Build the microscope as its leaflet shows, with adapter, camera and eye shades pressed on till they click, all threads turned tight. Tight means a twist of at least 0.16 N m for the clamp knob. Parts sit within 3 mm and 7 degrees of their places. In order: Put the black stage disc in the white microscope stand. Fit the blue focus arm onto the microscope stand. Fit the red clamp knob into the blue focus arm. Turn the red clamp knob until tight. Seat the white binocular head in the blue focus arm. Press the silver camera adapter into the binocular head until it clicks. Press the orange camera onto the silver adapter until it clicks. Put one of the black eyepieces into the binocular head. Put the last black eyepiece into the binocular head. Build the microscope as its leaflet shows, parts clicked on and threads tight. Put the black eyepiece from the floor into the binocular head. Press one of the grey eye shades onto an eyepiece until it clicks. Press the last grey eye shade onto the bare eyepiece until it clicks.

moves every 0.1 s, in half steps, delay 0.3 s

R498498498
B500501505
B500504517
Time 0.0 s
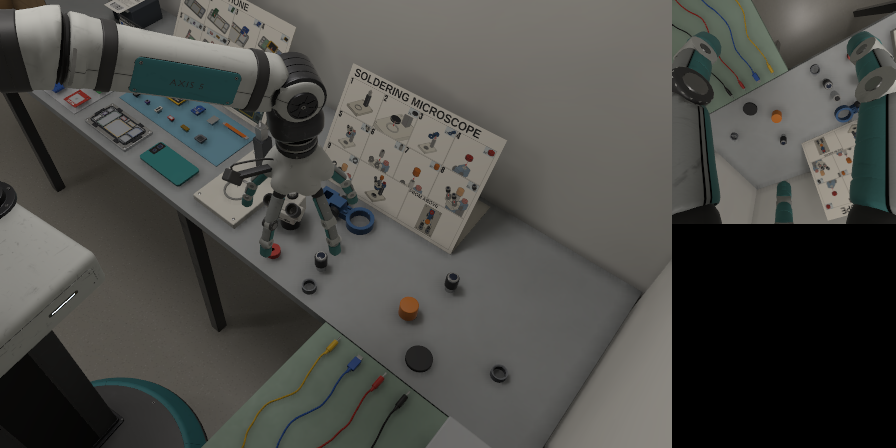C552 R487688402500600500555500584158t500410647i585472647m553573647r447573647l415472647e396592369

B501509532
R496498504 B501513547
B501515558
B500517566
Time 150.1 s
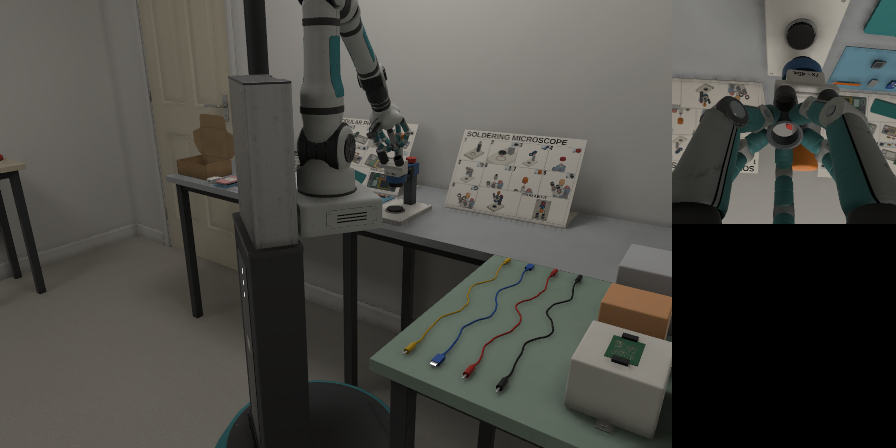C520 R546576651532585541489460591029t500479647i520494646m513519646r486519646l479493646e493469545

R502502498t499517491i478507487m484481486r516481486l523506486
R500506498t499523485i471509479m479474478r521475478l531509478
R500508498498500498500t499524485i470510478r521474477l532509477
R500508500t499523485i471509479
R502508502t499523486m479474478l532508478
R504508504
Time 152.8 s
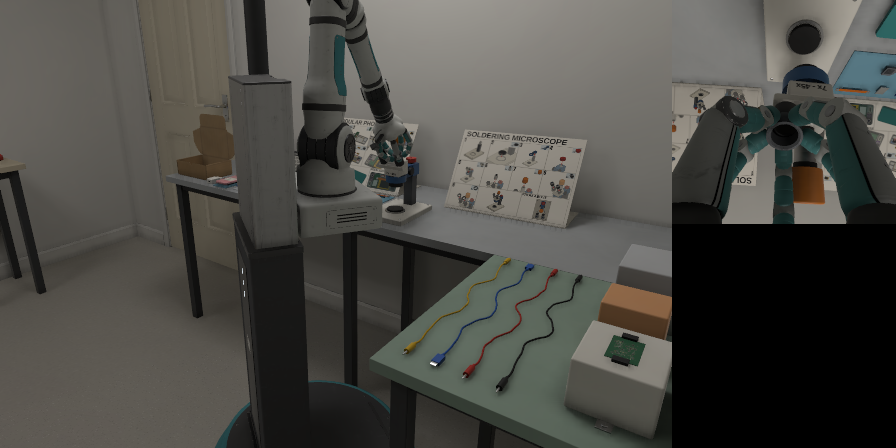C520 R549586655533585541488461591028t500480646i519494645m513518646r486518645l479493645e497469556

R508524508i459513461
R508526510l543513461
R508528512
hold
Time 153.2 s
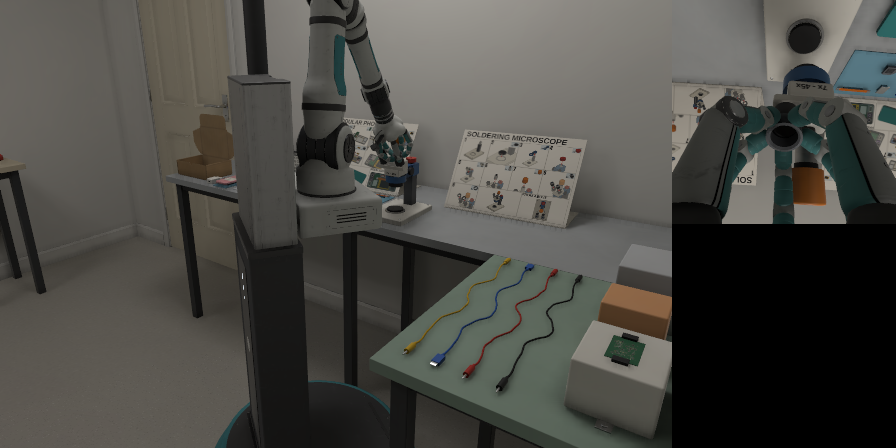C520 R549586655533585541488461591027t500481645i519494644m513518645r486518645l479494645e498469557

R502502504498500500500
hold
R502506504
hold
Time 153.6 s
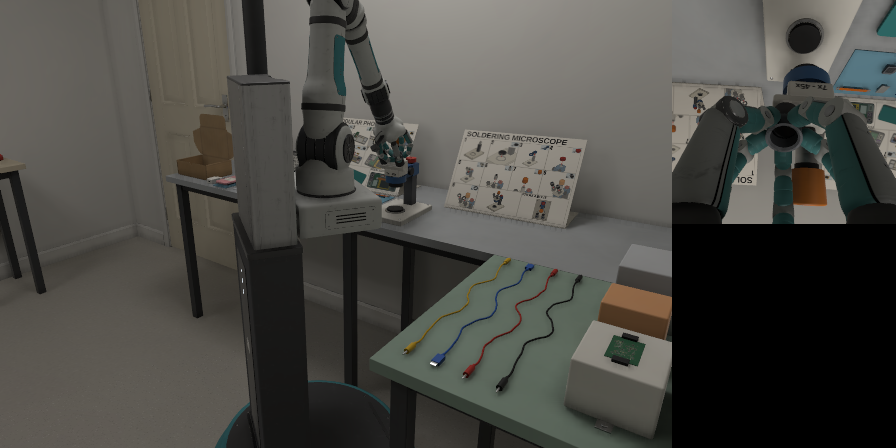C520 R549586655533585542488460591027t500481645i518494644m513518645r486518645l479494645e498469557

hold
hold
R502508504
R504512506
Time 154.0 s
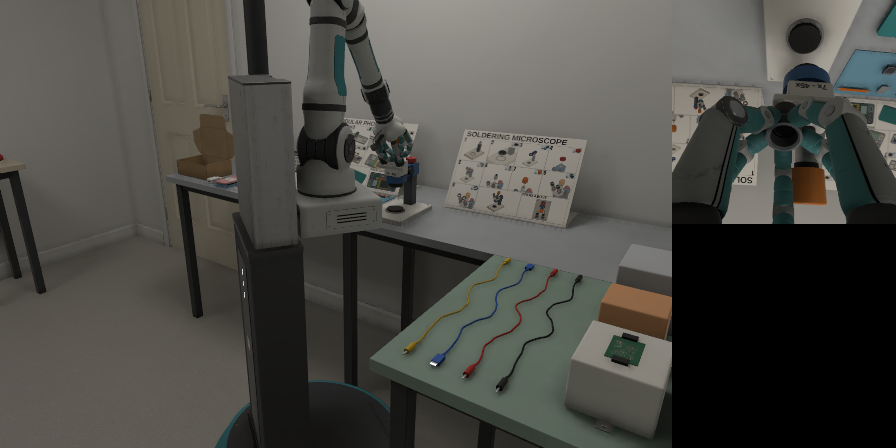C520 R549586655533585541489461591027t500481645i518494644m513517645r486518645l479494645e497469556

R506518508
R506522510
R508524512498500502500
R508526512
R510528512
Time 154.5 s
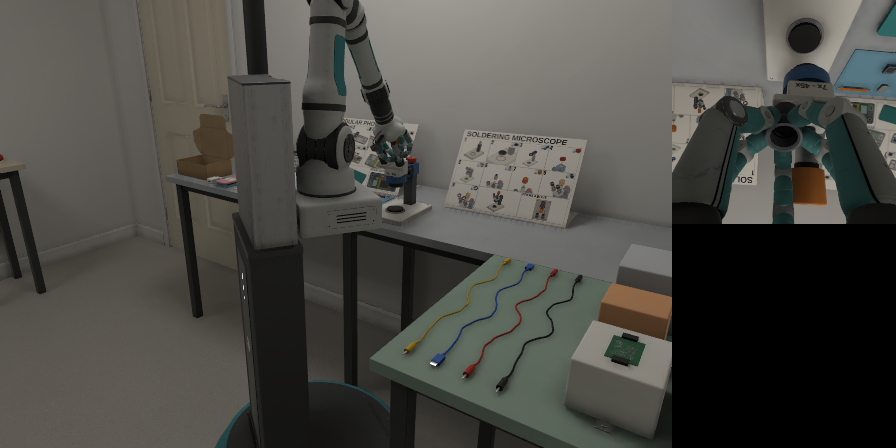C520 R549586655533585541489460591027t500481645i518494644m513518645r486518645l479494645e498469557

R510530514
hold
R510532514
hold
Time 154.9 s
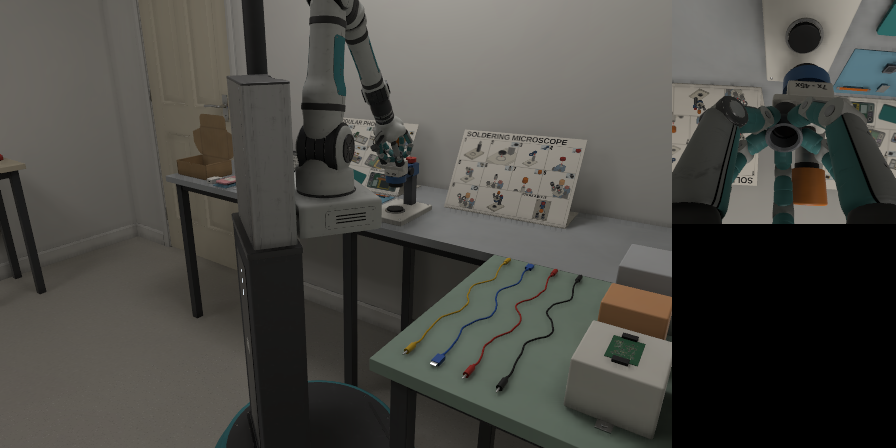C520 R549586655533585542489460591027t500481645i518494644m513518645r486518645l479494645e498469558

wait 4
R502504504
R502506504
R502510504
hold
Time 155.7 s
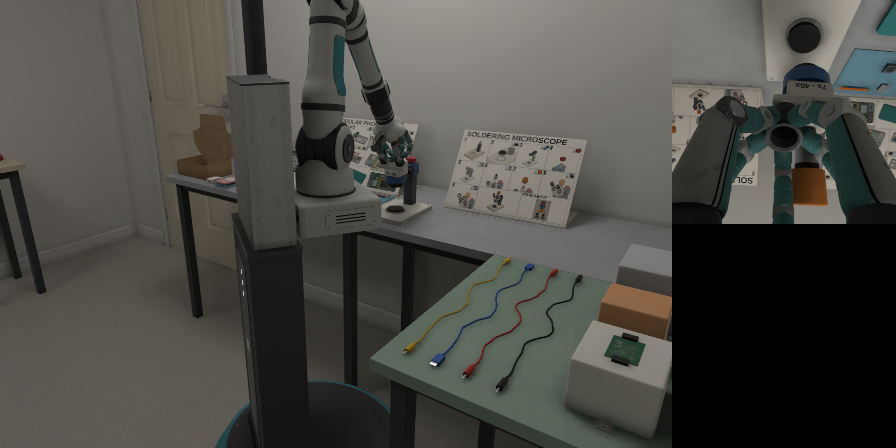C520 R549586655532585542489460591027t500481645i518494644m513517645r486518645l479494645e498469558

hold
hold
hold
hold
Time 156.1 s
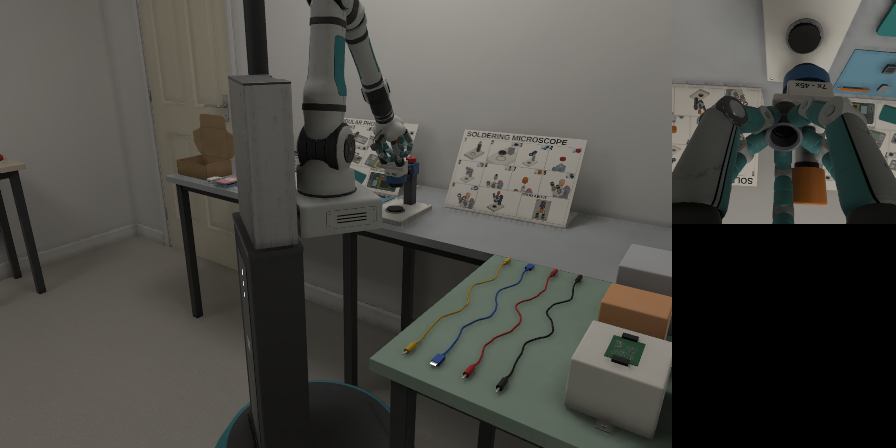C520 R549586655533585541489461591027t500481645i518494644m513517645r486518645l479494645e497469557

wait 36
R496496496t500532477i461512466m475465465r526466466l541513465
R494482486t500527482i466511474m478470473r523471474l536511473
R499480470496500502500t500524485i470509479m481473478r521474478l532509478
R513488458494500504500t500519489i476508484m484478484r516478484l526507484
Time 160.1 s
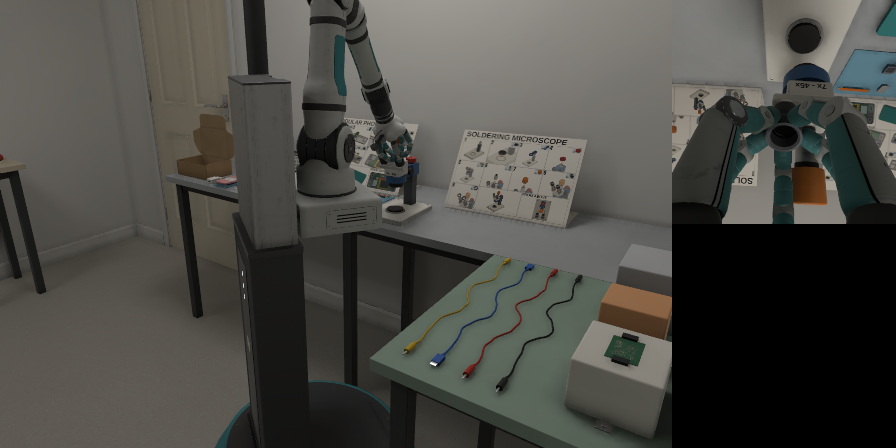C520 R549586655533585541489460591027t500481645i518494644m513517645r486518645l479494645e497469557

R530512447490500508500t500514493i482506490m488484490r512484490l519505490
R548536442486500510500t500513493i483506490m488485490r511485491l518505490
R556552444484500512500t500513493i484506491m488485490r510486491l517505491
R558558448484500512500i483506490r511485490
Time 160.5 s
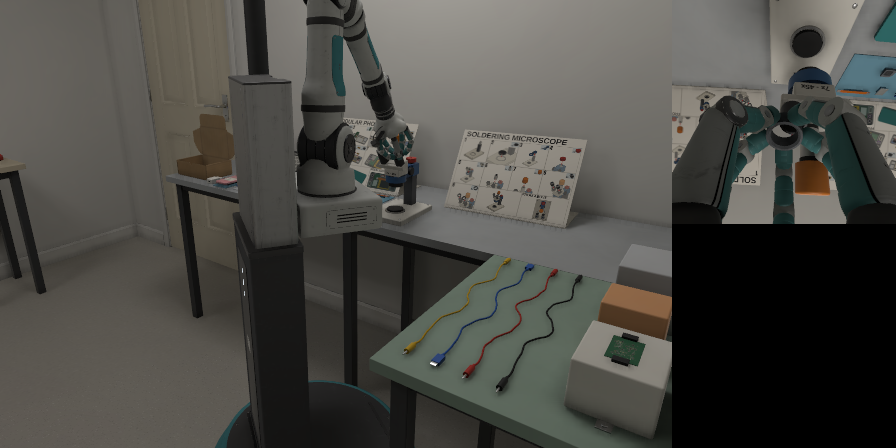C520 R549583650531587539490463592028t500480646i519493645m514517645r486519645l479494645e495469551

R561562452484500512500t500515492i481506489m487483488r512484489l519505489
R561564454484500512500t500516492i480507488m486482487r513482488l521506488
R559568456484500510500t500516491i479507487m486481486r513481487l522506487
R557568460486500510500
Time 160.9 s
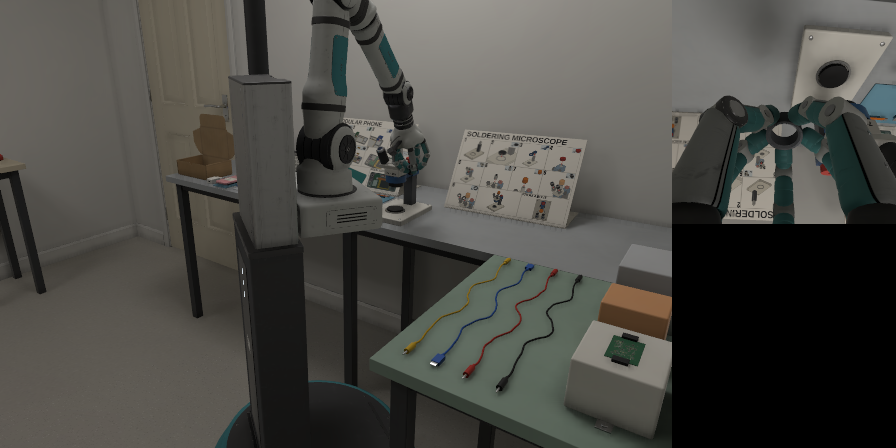C520 R560594638523593529493472596029t500480646i520493645m514518646r486519646l479494646e501470557

R557568462486500510500m486482487r513482488l521506488
R557570464484500510500
R557572466484500510500
R555572466486500510500
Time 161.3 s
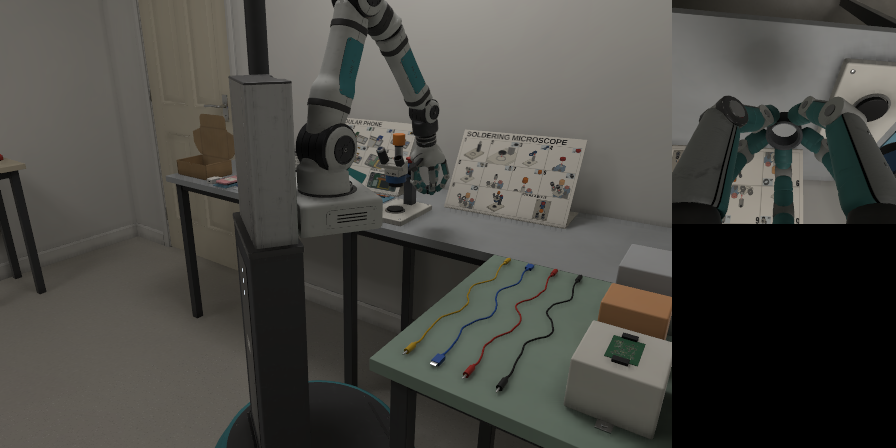C520 R572607630515597519494481598028t500480646i519493645m514518646r486519646l479494646e515474568

R549570468488500510500
R541566473488500508500
R527554481492500504500t500513493i483506490m488485490r511485491l518505490
R514538490496500502500t500512494i485506491m490486491r510487492l516504491
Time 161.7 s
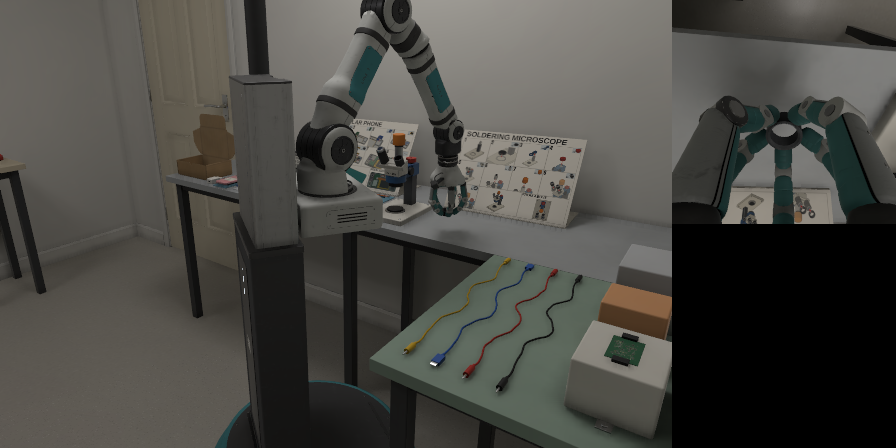C520 R584623622506599508495492600028t500480646i519493645m514518646r486519646l479494646e532483577

R504518494t500511495i486505492m490487492r509488493l515504493
R500504498
hold
hold
